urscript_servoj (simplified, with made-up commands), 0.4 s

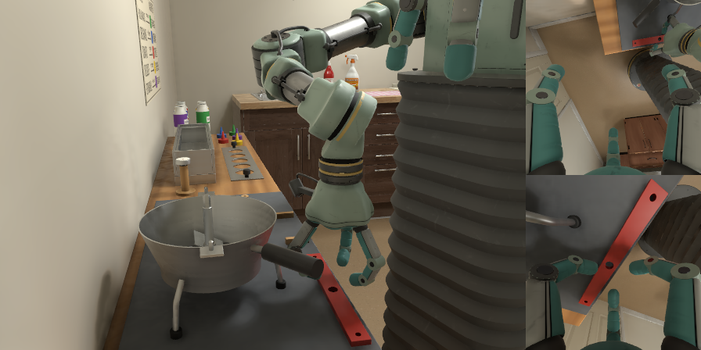R joints 76 4 -100 84 -131 93 76, 463 52 41, 0 0 -100, -93 36 0, 49, tips 0 -32 134, 28 16 133, -28 16 133. L joints 118 44 -105 94 -108 115 -80, 505 266 353, 0 0 -100, 0 -100 0, 142, tips 0 82 147, 71 -41 147, -71 -41 147. Torso joints 471. Base. Camera 824 493 362, -46 -84 -28, -87 48 -3
right: servoj([1.3308, 0.0700, -1.7470, 1.4682, -2.2835, 1.6267, 1.3221])
right: rq_move(168)
right: set_thumb([0.000, -0.032, 0.134])
right: set_index([0.028, 0.016, 0.133])
right: set_middle([-0.028, 0.016, 0.133])
left: servoj([2.0611, 0.7724, -1.8263, 1.6431, -1.8887, 2.0096, -1.3996])
left: rq_move(0)
left: set_thumb([0.000, 0.082, 0.147])
left: set_index([0.071, -0.041, 0.147])
left: set_middle([-0.071, -0.041, 0.147])
set_torso([0.471])
set_base([0.000, 0.000, 0.0000])

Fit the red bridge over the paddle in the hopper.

right: servoj([1.2831, 0.0637, -1.7588, 1.4264, -2.3048, 1.5792, 1.3123])
right: rq_move(166)
right: set_thumb([0.000, -0.033, 0.134])
right: set_index([0.029, 0.016, 0.134])
right: set_middle([-0.028, 0.017, 0.133])
set_base([0.000, 0.000, -0.0001])
